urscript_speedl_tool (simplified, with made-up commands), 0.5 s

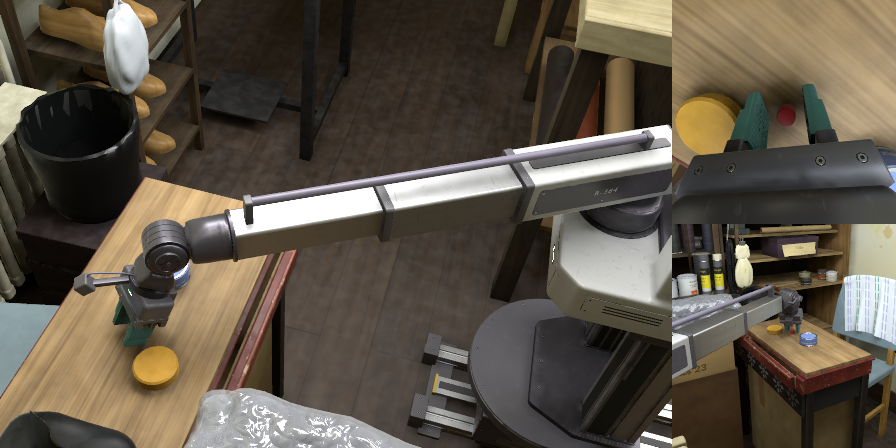R -278 1035 678, -38 90 -22, -51 0 86, 38. Base. Camera 1796, 5 74 67, 100 -6 0

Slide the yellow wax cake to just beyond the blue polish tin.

speedl(in_tool([0.035, 0.000, -0.073, 0.00, 0.00, 0.00]), a=5)
rq_move(153)
set_base([0.000, 0.000, 0.000])
